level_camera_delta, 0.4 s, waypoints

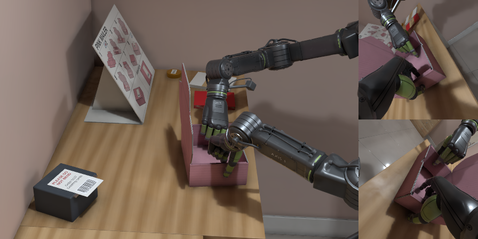R 127 856 1418, -15 99 0, 6 1 -100, 49, tips 15 5 124, 13 95 124, 6 44 73, -10 41 65, -21 39 58. L 143 823 1238, -16 99 4, 13 6 -99, 10, tips 16 -30 124, 15 -68 124, 6 -43 70, -10 -41 62, -22 -40 56. Base. Camera 872, 1 48 88, 100 -3 0

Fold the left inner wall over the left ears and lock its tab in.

R501512504505500499496t500501500i502492502m500500500r500500499l500500500 L499502498498500499490t500498500i500503500m500500499r500500499l501500500 B500500500
